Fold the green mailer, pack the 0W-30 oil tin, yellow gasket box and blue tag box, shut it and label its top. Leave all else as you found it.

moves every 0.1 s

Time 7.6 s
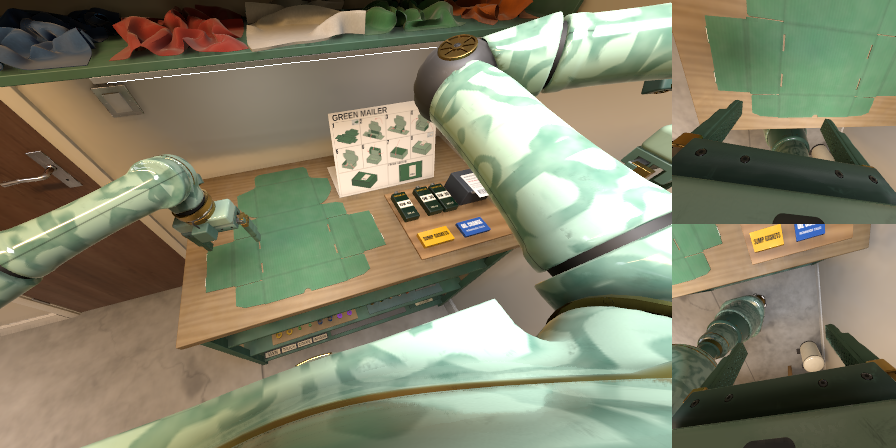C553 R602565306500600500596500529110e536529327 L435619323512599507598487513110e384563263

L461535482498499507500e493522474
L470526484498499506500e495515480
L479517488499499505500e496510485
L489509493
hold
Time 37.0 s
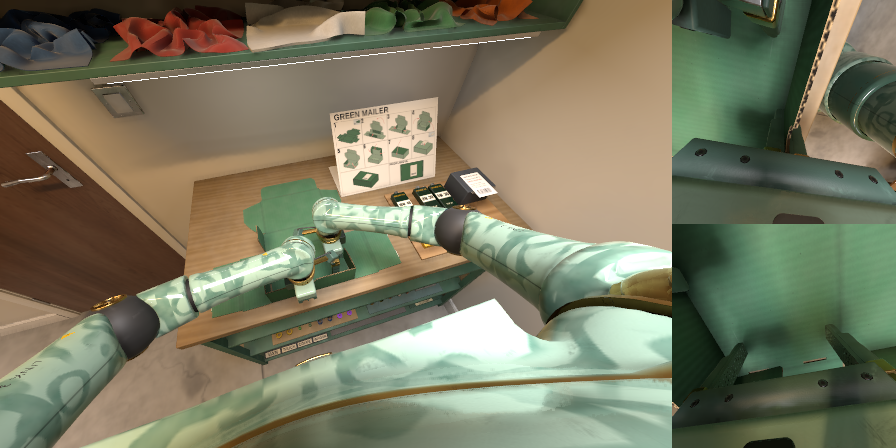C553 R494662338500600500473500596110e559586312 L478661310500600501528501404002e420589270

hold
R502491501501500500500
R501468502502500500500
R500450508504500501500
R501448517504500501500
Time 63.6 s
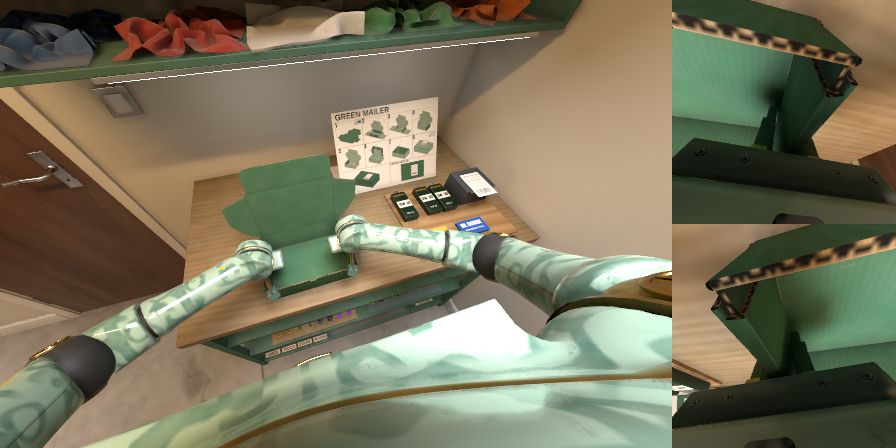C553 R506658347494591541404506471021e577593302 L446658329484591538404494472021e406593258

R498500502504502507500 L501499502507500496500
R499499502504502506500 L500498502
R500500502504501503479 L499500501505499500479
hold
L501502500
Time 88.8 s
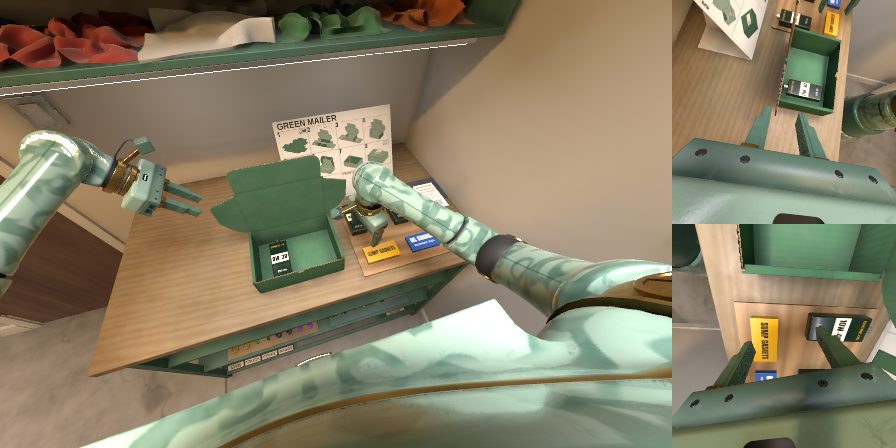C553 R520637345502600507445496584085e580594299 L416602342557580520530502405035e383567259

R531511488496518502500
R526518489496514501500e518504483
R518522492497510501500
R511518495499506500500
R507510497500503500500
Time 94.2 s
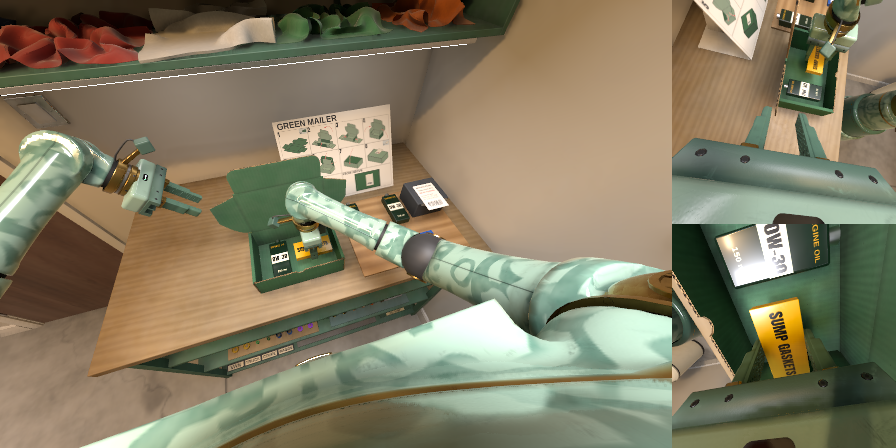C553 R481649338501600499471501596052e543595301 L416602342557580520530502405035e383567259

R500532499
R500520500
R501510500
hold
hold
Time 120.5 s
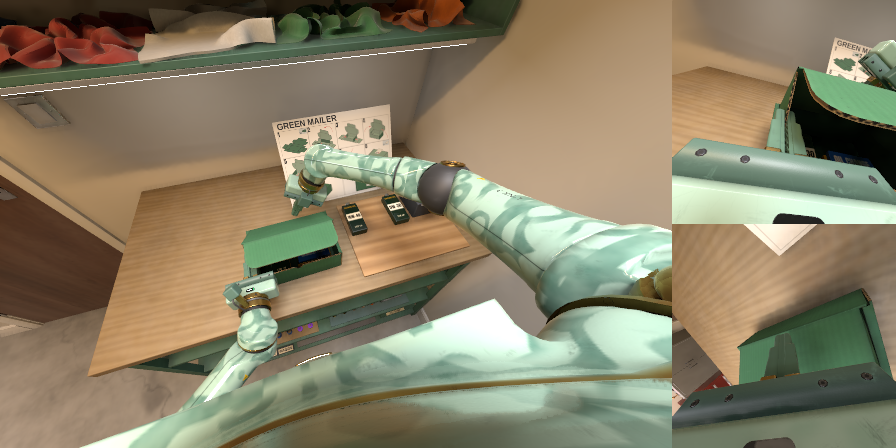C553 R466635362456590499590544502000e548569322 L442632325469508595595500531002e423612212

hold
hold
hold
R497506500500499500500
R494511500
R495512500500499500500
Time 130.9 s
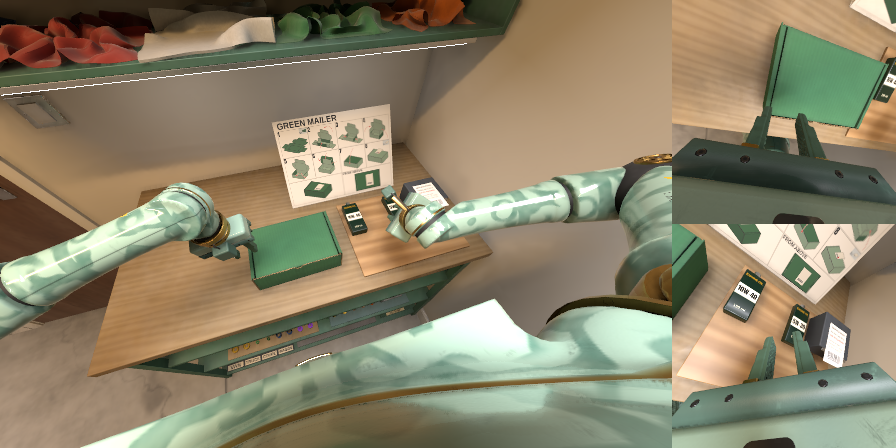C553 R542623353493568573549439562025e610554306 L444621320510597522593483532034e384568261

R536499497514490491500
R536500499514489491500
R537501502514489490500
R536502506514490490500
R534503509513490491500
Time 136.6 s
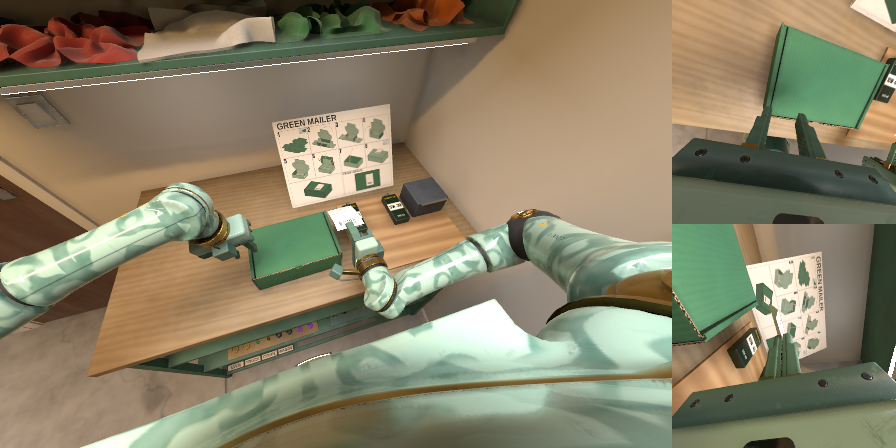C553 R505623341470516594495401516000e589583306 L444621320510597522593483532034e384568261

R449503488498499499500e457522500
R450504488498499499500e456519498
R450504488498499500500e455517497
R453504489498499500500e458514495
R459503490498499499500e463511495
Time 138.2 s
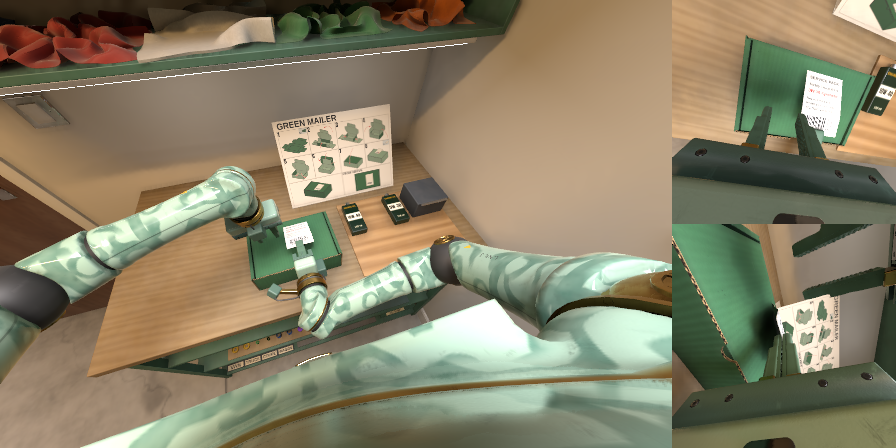C553 R473633333469521593493402520000e556597301 L456625336503598520594491532034e402569276

R500519497 L531512539500501506500
R501513498 L526524532500500506500
L519534522500500506500
L510530511
R499499499500500500516 L503520503
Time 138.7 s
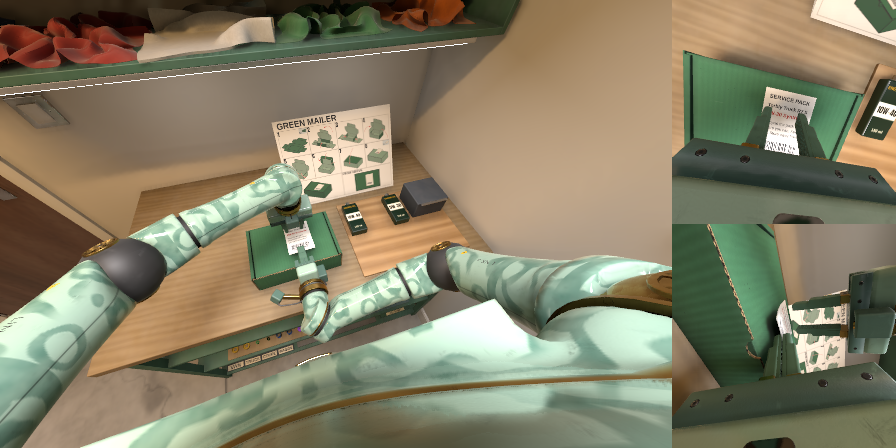C553 R474639333469521593493402520000e555598299 L467638350493598518595501531034e426572285

L500515500
R500499498 L500513500
R504500489e503501499 L501508500
R507499479
R509498473
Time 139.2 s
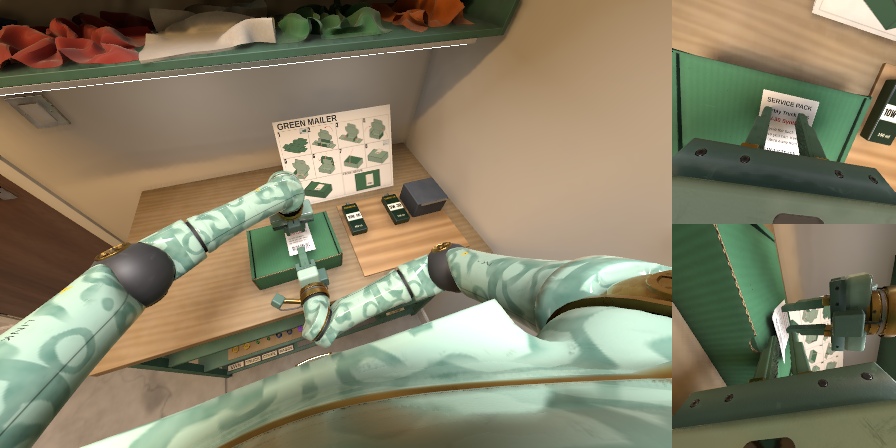C553 R475638329469521593493402519016e556599298 L468642351493598519595500531034e428574285

R512496477 L500505499
R527488488500500500500 L502497492
R542481501e542489509 L505490484
R551477510e549480515 L507491480
R551477516e550474515 L507499480e490501497
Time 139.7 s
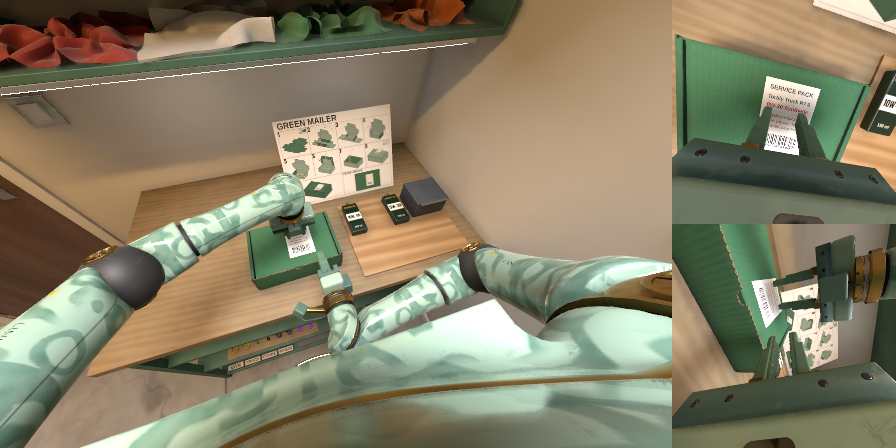C553 R491631324469521593493402520016e573596299 L469639345494598520595500531034e424574283

R550480521e548470513 L504509487
R549481525e547466511 L501512496500500500500
R549481527e546462508 L500509499
R545482525e541463504 L501503498
R528488516e525476501 L502496493
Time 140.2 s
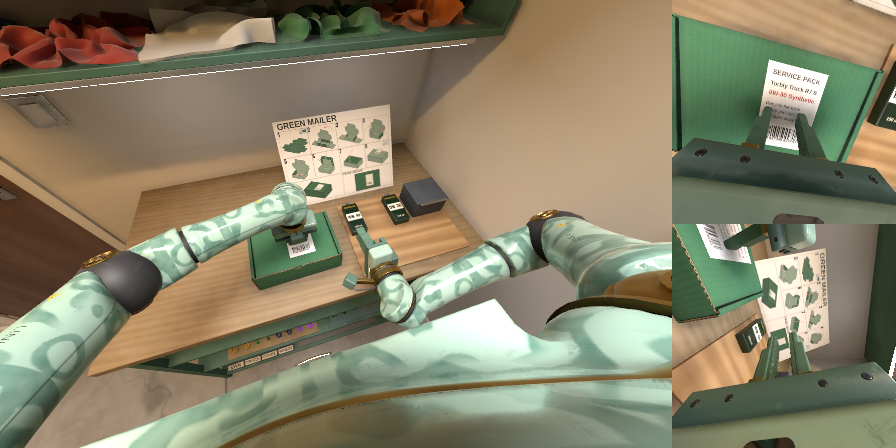C553 R515622335469521593493402520016e597578304 L470642342493598520595500531034e423575282

R510496505 L505489485
L506490480
L507499477
L505508485
L502513495
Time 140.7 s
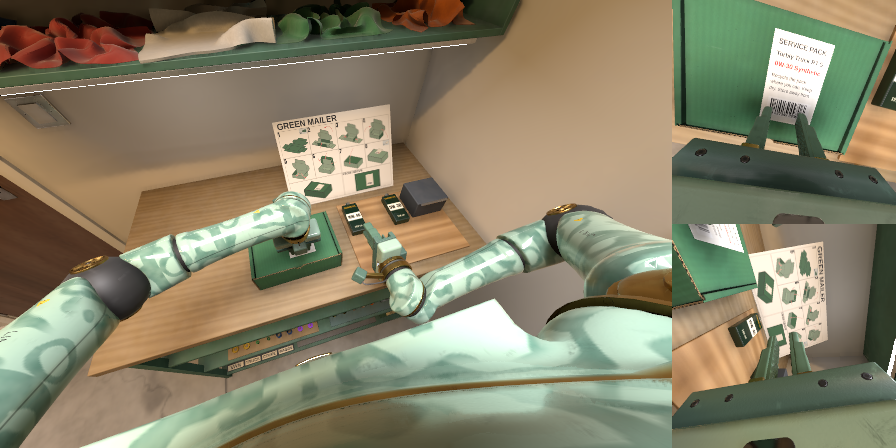C553 R520620337469521593493402520016e600576303 L473641334493598520595500531034e419577280

L500509499
L500502499
L500495499
L500487499
L499488500
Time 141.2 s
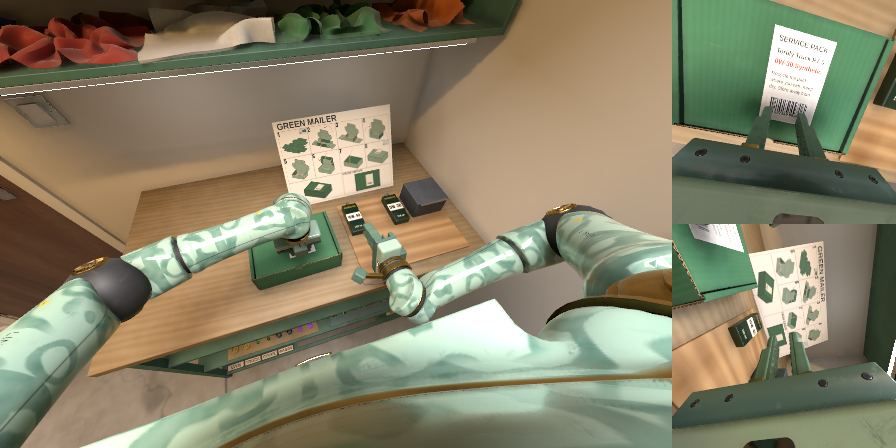C553 R519620337469521593493402520016e599576303 L473640333493598520595500531034e419576280

L500495500
hold
hold
L487481495500500500526
L473464489
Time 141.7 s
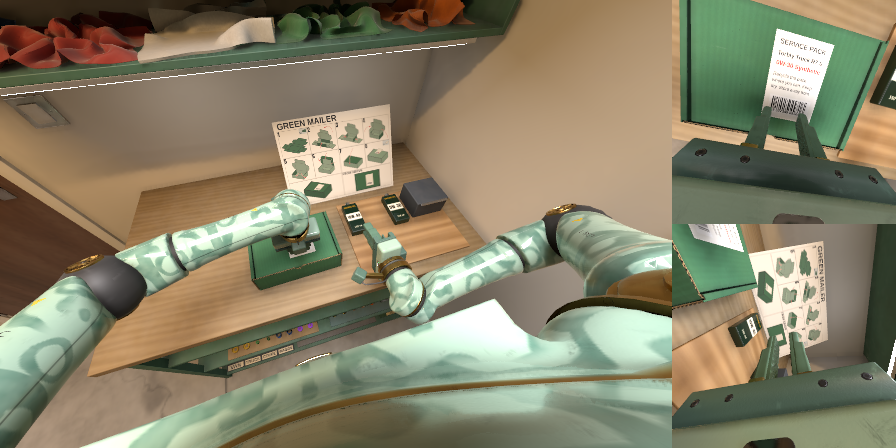C553 R519620337469521593493402520016e599576303 L471636332493598520595500531049e416575280

L463462484
L458470481
R500500500 L454480478
L452487475
L451490474
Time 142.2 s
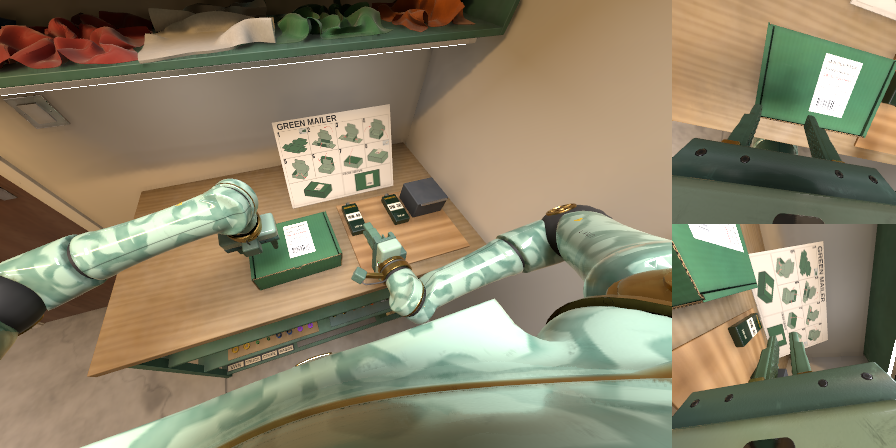C553 R519620338469521593493402520016e599576303 L449622322494598520595500531060e393567271

L454491475
L471495484
L489498494
hold
hold
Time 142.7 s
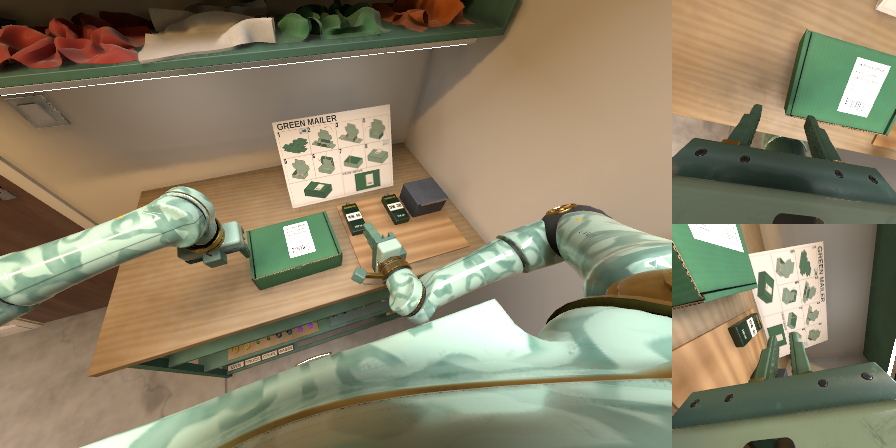C553 R519620338469521593493402520016e599576303 L437620316494598520595500531060e383564261

hold
hold
hold
hold
hold
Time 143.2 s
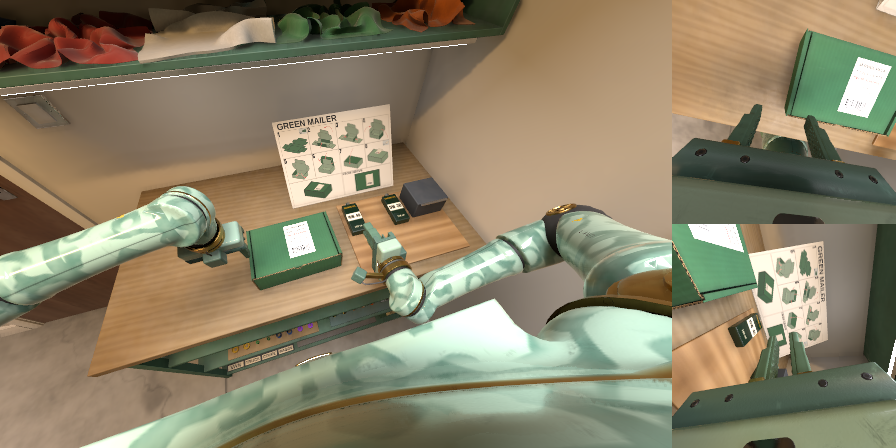C553 R519620338469521593493402520016e599576303 L437620315493598519595500531060e383564262

hold
hold
hold
hold
hold
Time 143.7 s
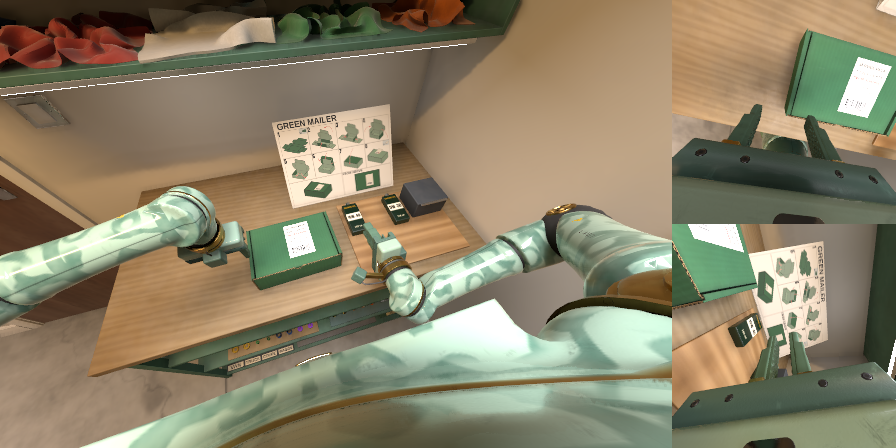C553 R519620338469521593493402520016e599576303 L437620316493598519595500531060e383564262

hold
hold
hold
hold
hold
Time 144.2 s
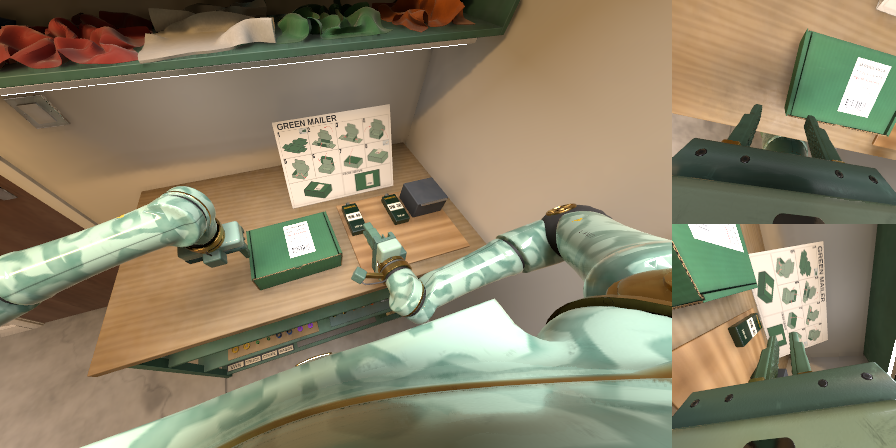C553 R519620338469521593493402520016e599576303 L437620316493598519595500531060e383564262

done
